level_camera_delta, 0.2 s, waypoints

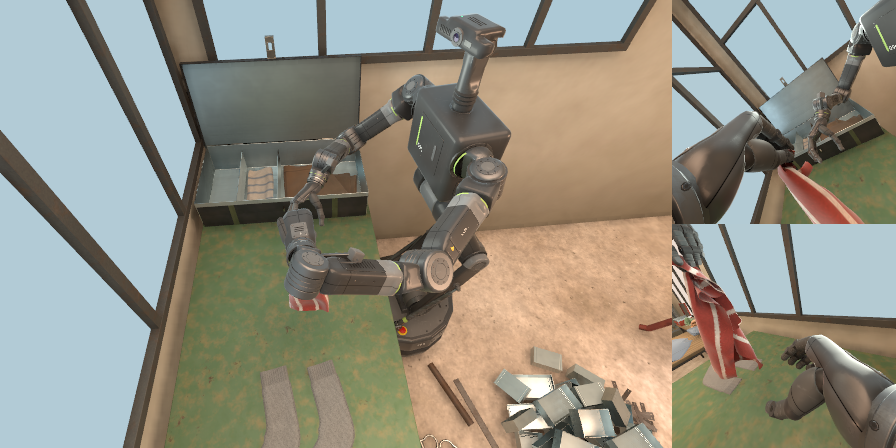R -86 870 721, 21 61 -76, -91 -16 -37, 68, tips 15 5 124, 21 88 125, 4 88 125, -13 89 122, -27 88 109. L -78 671 538, -10 85 52, 18 53 -83, 0, tips 16 -43 126, 23 -55 127, 4 -51 127, -12 -47 122, -27 -49 109. Base. Camera 1933, 0 77 64, 100 0 0

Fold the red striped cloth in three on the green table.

R507511473497497493501t500501500i500500500m500500500r500500500l500500500 L500500500500500500501t505458476i496529485m501515491r500500500l500500500 B500500500
